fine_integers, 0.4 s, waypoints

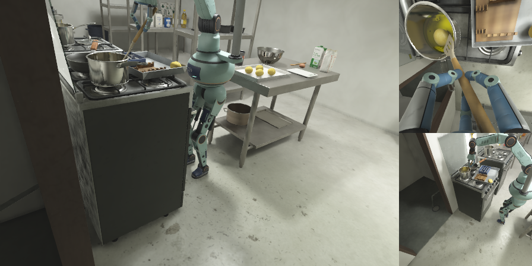R 576 266 1166, 14 1 -99, -88 45 -12, 9, tips 0 -16 145, 5 4 145, -12 8 146. Base. Camera 1078 1317 1314, -56 -67 -49, -80 60 10
57600,26591,116568,-15822,25702,-946,876,0,-1579,14530,538,376,14529,-1220,835,14581,0,0,0

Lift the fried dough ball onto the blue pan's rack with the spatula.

60648,25161,113420,-16059,26089,196,750,0,210,13540,-1562,-725,13029,1280,-965,12581,-19,1,1
